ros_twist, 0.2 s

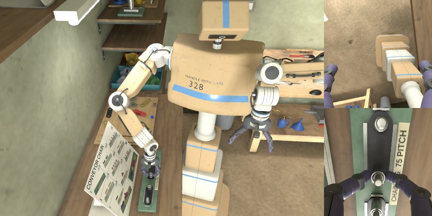R 314 -231 37, 0 0 -100, -23 97 0, 17, tips 0 -17 146, 0 17 146. L 357 201 444, 0 0 -100, 0 -100 0, 126, tips 0 75 146, 0 -74 147. Base. Camera 1092 77 1160, -74 -23 -63, -29 96 0

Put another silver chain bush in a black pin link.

right_twist: {linear: {x: 0.001, y: 0.001, z: 0.003}, angular: {x: 0.00, y: 0.00, z: 0.00}}
right_gripper: {position: 0.022}
right_thumb: {thumb_x: 0.000, thumb_y: -0.023, thumb_z: 0.003}
right_index: {index_x: 0.000, index_y: 0.025, index_z: 0.003}
left_twist: {linear: {x: 0.000, y: 0.000, z: 0.000}, angular: {x: 0.00, y: 0.00, z: 0.00}}
left_gripper: {position: 0.126}
left_thumb: {thumb_x: 0.000, thumb_y: 0.000, thumb_z: 0.000}
left_index: {index_x: 0.000, index_y: 0.000, index_z: 0.000}
cmd_vel: {linear: {x: 0.000, y: 0.000}, angular: {z: 0.00}}
